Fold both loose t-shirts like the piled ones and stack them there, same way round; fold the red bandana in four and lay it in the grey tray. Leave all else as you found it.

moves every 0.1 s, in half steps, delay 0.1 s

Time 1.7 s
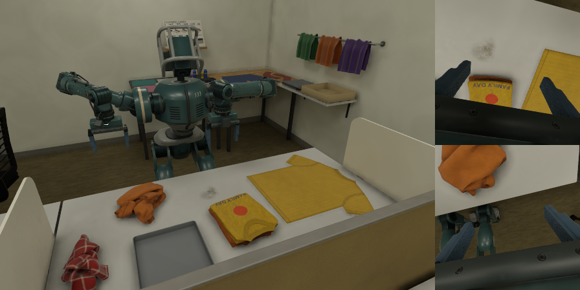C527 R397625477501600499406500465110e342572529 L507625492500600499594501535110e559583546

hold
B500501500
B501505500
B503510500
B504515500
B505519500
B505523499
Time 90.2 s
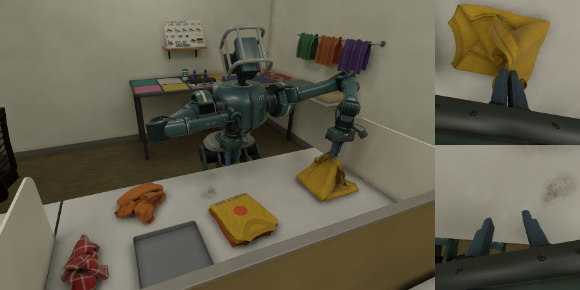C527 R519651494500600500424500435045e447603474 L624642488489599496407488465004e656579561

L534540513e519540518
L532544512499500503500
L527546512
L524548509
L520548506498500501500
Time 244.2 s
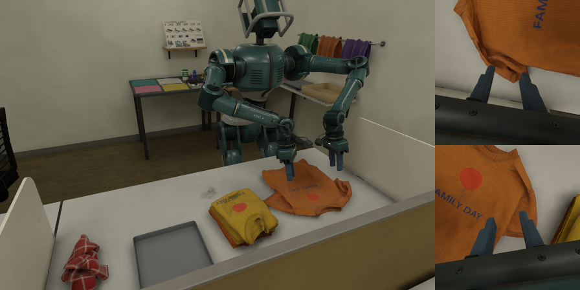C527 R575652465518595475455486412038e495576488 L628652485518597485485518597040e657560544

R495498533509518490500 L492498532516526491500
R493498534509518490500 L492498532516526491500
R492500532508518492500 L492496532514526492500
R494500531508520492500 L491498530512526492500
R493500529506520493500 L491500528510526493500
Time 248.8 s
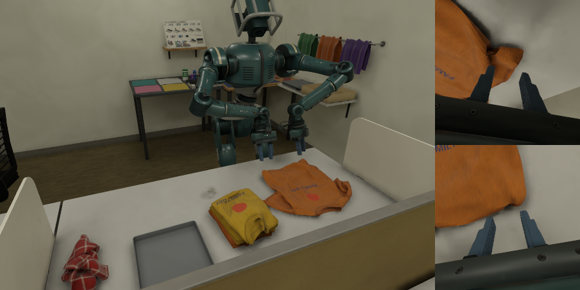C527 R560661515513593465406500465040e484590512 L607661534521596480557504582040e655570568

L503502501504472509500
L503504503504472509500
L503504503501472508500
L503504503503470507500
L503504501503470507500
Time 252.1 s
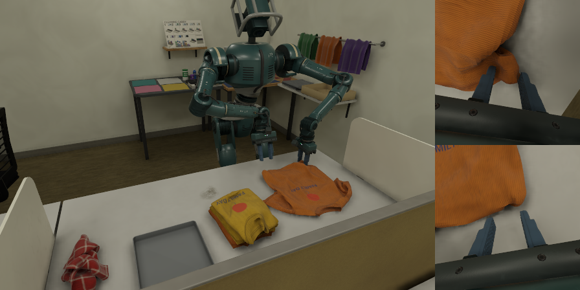C527 R560660515513593465406500465040e484590512 L610677534500600500465500594037e659585577

hold
L501506502
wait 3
L501506502500500500496
hold
hold
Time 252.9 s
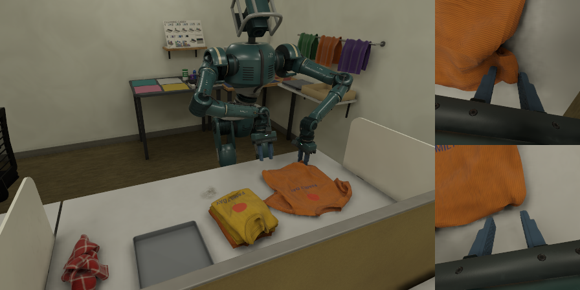C527 R560661515513593465406500465040e484590512 L611677534500600499465501594033e659585577

hold
L502504504503500501495
L500506504
hold
L501506502
L501506502502500499496
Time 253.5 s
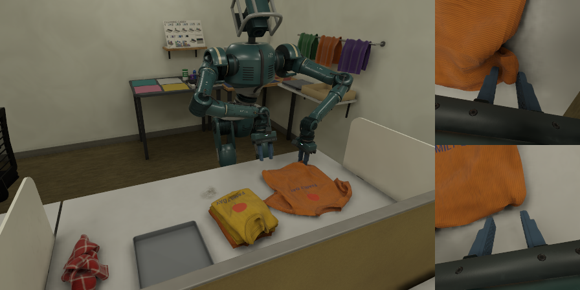C527 R560660515513593465406500465040e484590512 L611677534500600499465501594028e660585577

hold
hold
hold
L500506504503500501495
hold
hold
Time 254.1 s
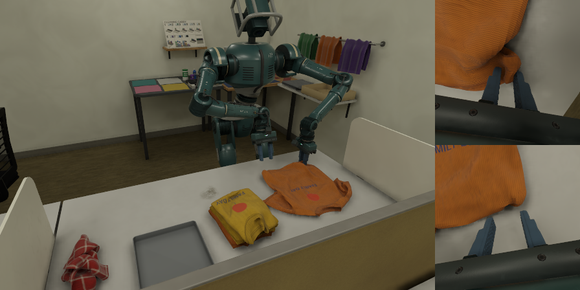C527 R560660515513593465406500465040e484590512 L611677534500600499465501594020e660585577

L500508504
L500508504502500499496
L500506504
hold
hold
L500506504503500501495
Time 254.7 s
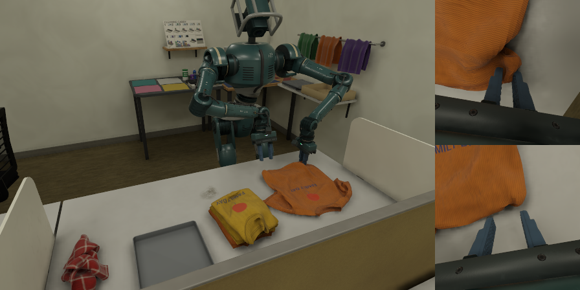C527 R560661515513593465406500465040e484590512 L611677534500600499465501594016e659585577

hold
hold
hold
L501508502502500499496
hold
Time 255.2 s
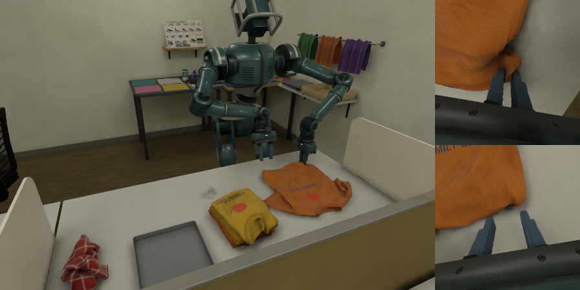C527 R560660515513593465406500465040e484590512 L611677534500600500465500594008e660585577

L500506504
hold
L502506504500500500497
hold
L501506502502500499503
hold
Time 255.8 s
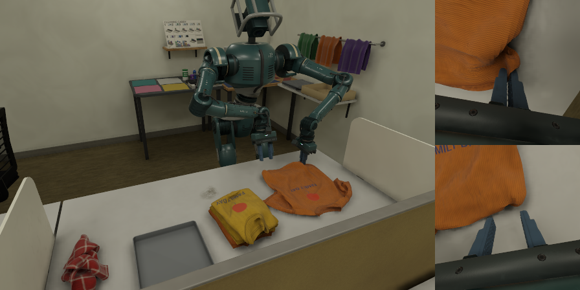C527 R560660515513593465406500465040e484590512 L611677534500600499465501594004e660585577

L501506502502500499495
hold
hold
hold
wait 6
R498496501497498499500 L502498504
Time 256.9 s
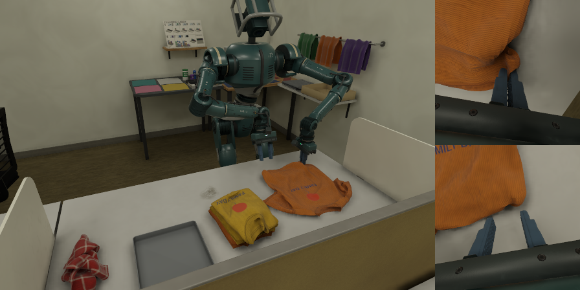C527 R560660515513593465406500465040e484590512 L611677534500600500465500594004e659585577

R496490502495494498500 L503486503
R496484502494490496500 L504472500
R495480502491488495503 L504462500
R494480505491486495500 L504460500
R495480502491486495503 L506460499
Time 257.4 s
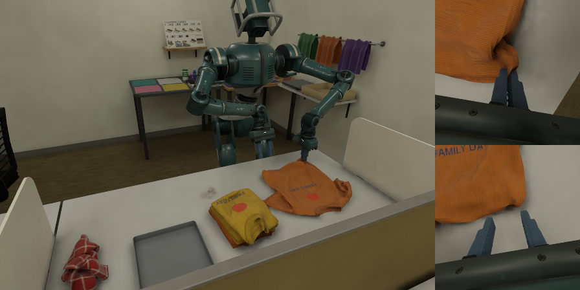C527 R559657516518590461409500458043e481589512 L611671534500600500465500594004e661582578

R496480502491488495500 L506460499501500502500
R495482502489488494500 L507458497
R495482504489488494500 L507460497
R495484504491488495500 L505460498
R496484502494490496500 L505462498
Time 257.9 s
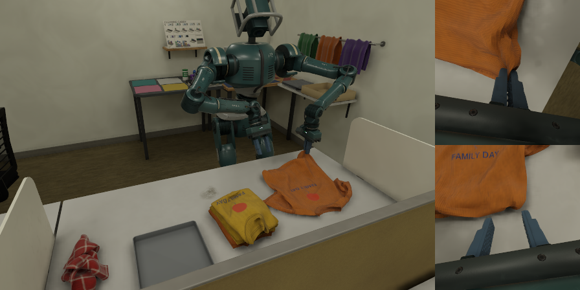C527 R558652517527585455415500448044e476587512 L613660534500600500465500594004e664576580

R496484502496492495503 L508462494
R495486504497492497500 L508462492
R495486504497492497500e485486500 L507462490
R495486502496492495500e486488504 L509462490
R495486502494492496500e484490503 L510462489
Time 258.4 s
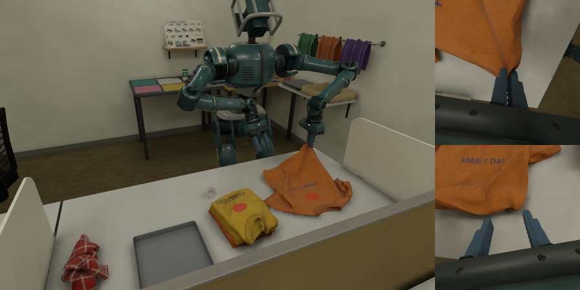C527 R557648518533583454419500441047e472584513 L615651533500600500465500594004e666571582

R495486504494492496500 L510464489
R496486502496492495500 L510464487
R496488502496492495500 L511462484
R496488502497492497500 L512462482e498478496
R497488503497492497500 L512464482e496476495
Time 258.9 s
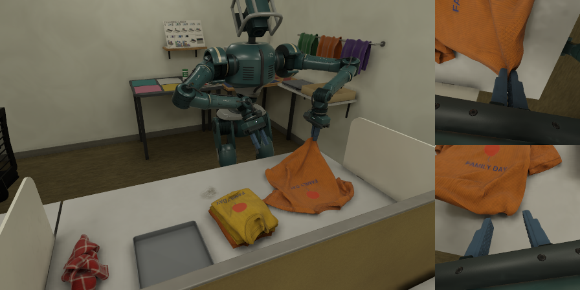C527 R555644518540579453424501436047e467582514 L618641529500600500465500594004e667566582

R497490503496494495503 L511466480
R496490502494494496500 L511466480
R498488501494492496500 L513464479
R498492501497492497500 L511470484
R498496501 L507478486
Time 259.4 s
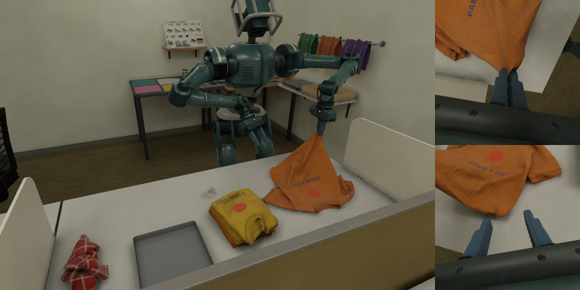C527 R555641519546575453429500430050e463581516 L621630523500600500465500594004e666561582

R498498501499498498500 L503488492
hold
hold
hold
hold
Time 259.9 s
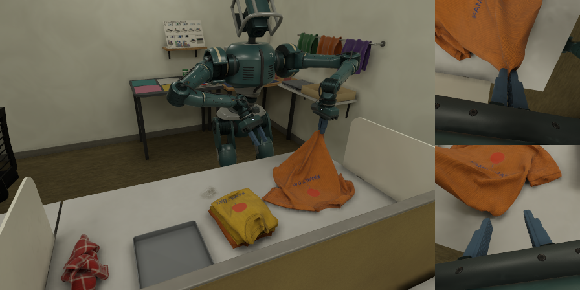C527 R554641519548574453430500429050e461581516 L622628522500600500465500594004e666560581

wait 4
L503486492
L504472485
L506458473
L507450466
L507446462
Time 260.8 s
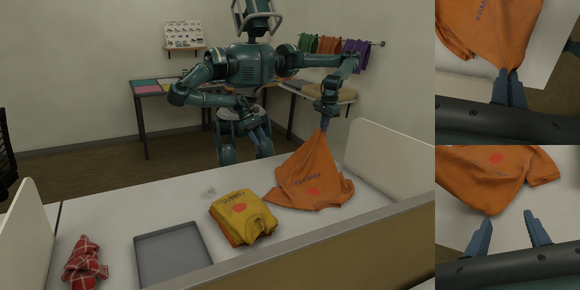C527 R554641519548574453430500429050e461581516 L622623519500600500465499594004e665558580

L506448460499500498500
L507452457
L507456456
L506458454
L505460452
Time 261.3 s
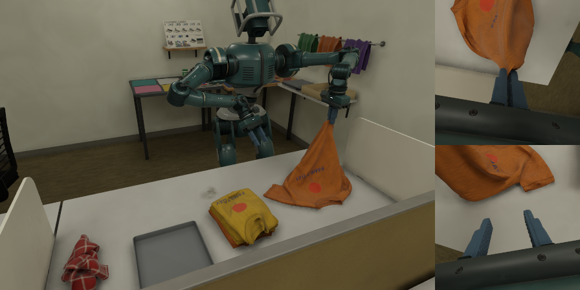C527 R554641519548574453430500429050e461581516 L624610508500600500465500594004e659553574

L503462448
L502466446
L503468442
L503470442
L500476452
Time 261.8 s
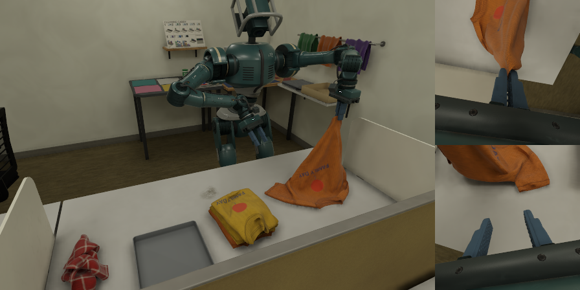C527 R554641519548574453430500429050e461581516 L625601496500600501465499594004e649550565

L501482462
L502492479
L501498493
hold
hold
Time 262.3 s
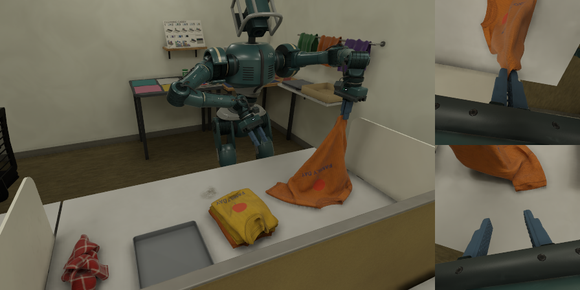C527 R554641519548574453430500429050e461581516 L625596486500600500465500594004e640550559

hold
hold
hold
hold
hold
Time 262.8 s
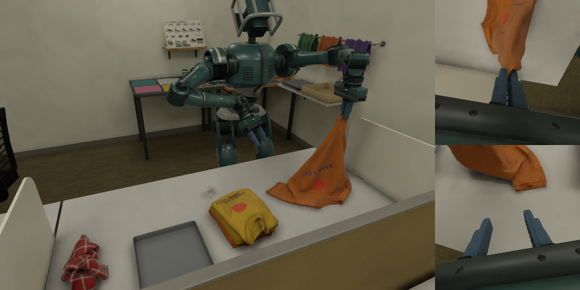C527 R554641519548574453430500429050e461581516 L625596486500600500465500594004e640550559

hold
hold
hold
hold
hold
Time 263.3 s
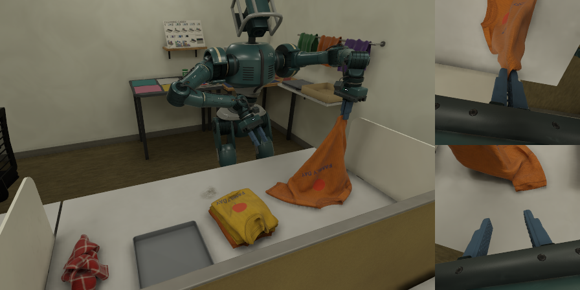C527 R554641519548574453430500429050e461581516 L625596486500600500465500594004e640550559

hold
hold
hold
hold
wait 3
R504494498497500497503 L497486499499496503500
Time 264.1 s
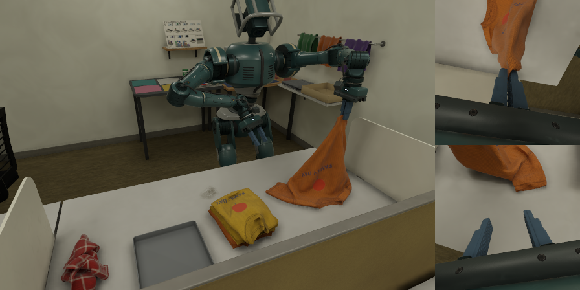C527 R554641519548574453430500429050e461581516 L625596486500600500465500594004e640550559

R505486498495498494507 L495470498497492503500
R506480495492498492500 L490454498496486506500
R508474494489498490505 L488444499496484506500
R512472492488496488500 L488440497495482509500
R512472492490496487505 L488442497495482509500
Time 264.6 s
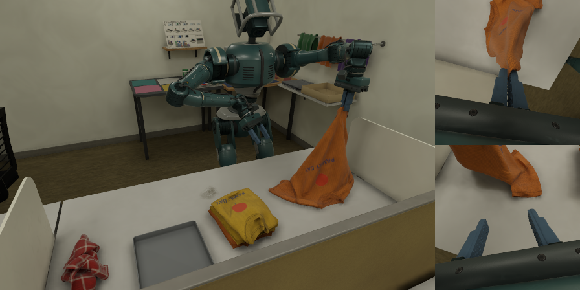C527 R556636518553568449431500428062e460581517 L623586486496600497456501590004e639546560

R510476493490498487500e493498503 L490444498494480507500
R508476494488498488505 L488448499494480507500
R509478496488496488500 L490452498495482509500
R509478496488496488503 L489458496495482509500
R507482497491498489500 L489466496494480507500
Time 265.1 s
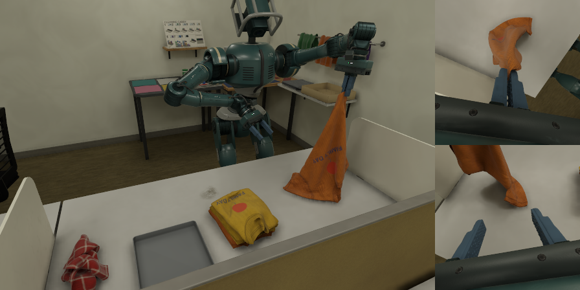C527 R559629516562555444433500426075e457581518 L621572485489599491441501581004e638540561

R505484498491498491500 L490470498494480505500
R505486498494498492500 L492474497493478503500
R504486498496498495503 L494474496490478502500
R503488497496500495500 L494476496490478502500
R504488498496500495500 L494476496490478502500e511480515
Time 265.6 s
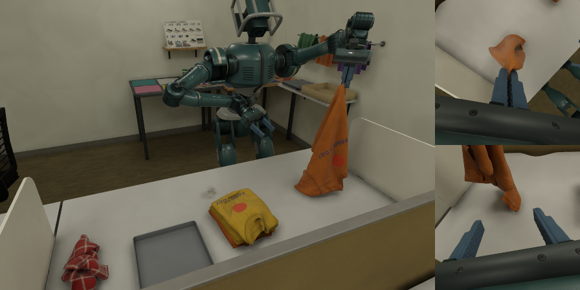C527 R560625515566547442434500425078e456582520 L618564484488598482426504568004e639536563

R504488498496498495500 L494476496490476502500
R504488498496498495503 L495476498490476502500
R504488498498498495500 L495480498492476501500
R504488498498498495500 L494478496492478501500
R504488498496498495500 L494478496489478500500
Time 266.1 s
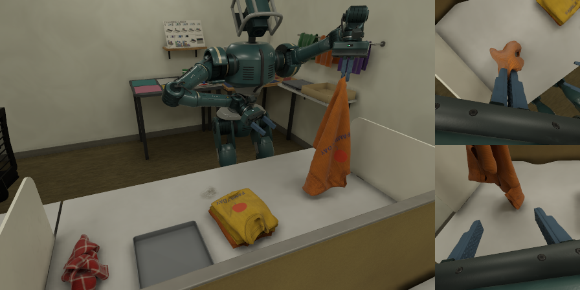C527 R561622515569543441435500424081e455582520 L617559484491596472415507552004e641532567

R504488498496500495504 L494478496489476500500
R504488498496500495500 L495480498490476502500
R502490499496498495500 L495480498490478502500
R502490499497498497500 L495480498490478502500
R502490499497498497503 L495480498492476501500
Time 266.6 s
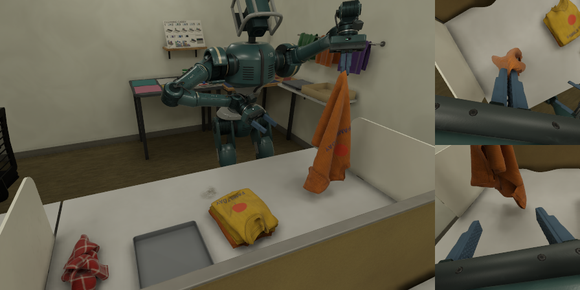C527 R562619514571537441436500423085e454582521 L615553483497592461405509530004e642529569

R504490500498498495500 L497484497491476500500
R504492498498498495500 L497484497489478500500
R502490499496498495500 L497484497490478502500
R502490499496498495503 L497484497490476502500
R503492501496500495500 L495484498490476502500
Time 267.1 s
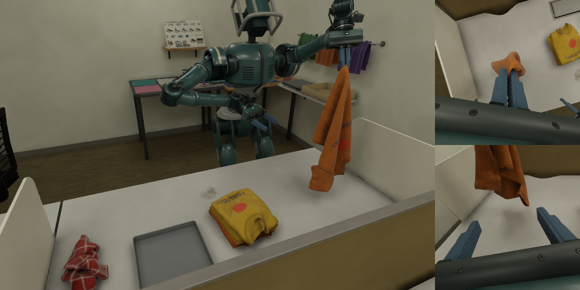C527 R562616514574532441438500422091e453582522 L614548482504589454401509508004e642526571

R502492499496500495500e501498497 L496484500489478500500
R502492499498498495500 L497488499492478501500
R502492499496498495503 L497488499492476501500
R502494499496498495500 L497488499490476502500
R502494499496498495500 L497490499489478500500
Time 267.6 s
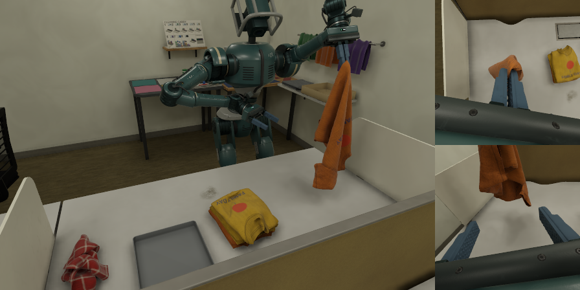C527 R563614514576527441439500421094e452582522 L613545482514584448401508486004e640523572

R502494499496498495500 L497492499489478500500
R502496499498500495503 L497492499490476502500
R502496499498500495500 L498492501492476501500
R503496501496498495500 L498494501492478501500
R500496500496498495500 L498494501489478500500
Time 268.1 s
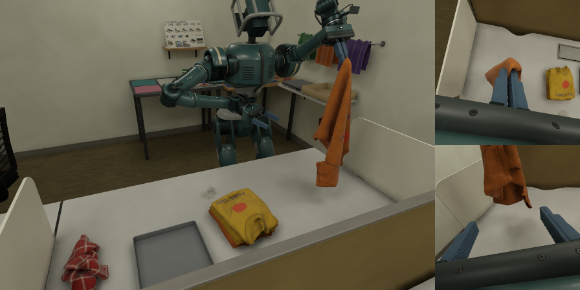C527 R563613514577522441439500421097e452583523 L612543482523580445406504467004e637520573

R500496500497498497500 L498494501489478500500
R500498500497498497500 L500496500492480501500
R500498500498500496503 L500498500495486502500
R500500500499500498500 L500500500498492501500
hold
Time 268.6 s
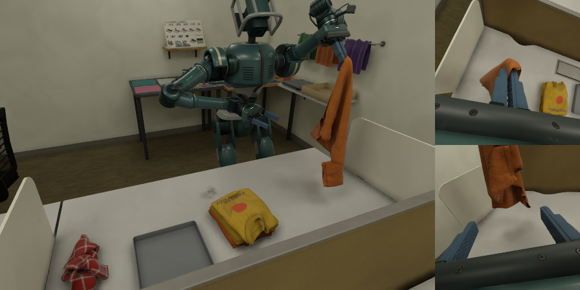C527 R563612514579518441440500420100e451584524 L612542482532576444413500450004e635518573

hold
hold
hold
hold
hold
